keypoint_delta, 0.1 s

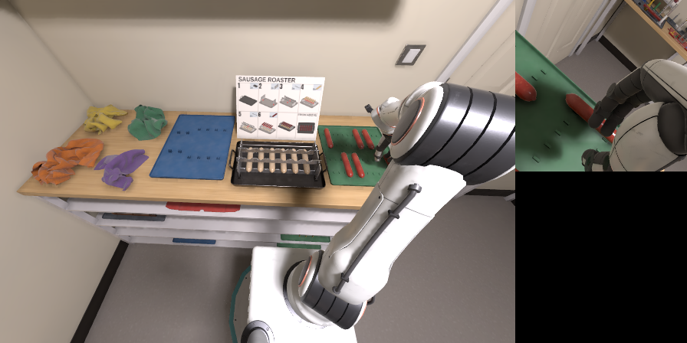R 555 596 525, 4 100 1, 99 -4 14, 30, tips 21 41 176, 33 92 178, 9 92 178, -14 57 94, -30 55 85. Base. Head 3 53. Camera 1535, 0 80 60, 100 0 0

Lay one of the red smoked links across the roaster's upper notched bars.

R545507503499502504509499492t500499501i501500500r500500500l500500499 B500500500
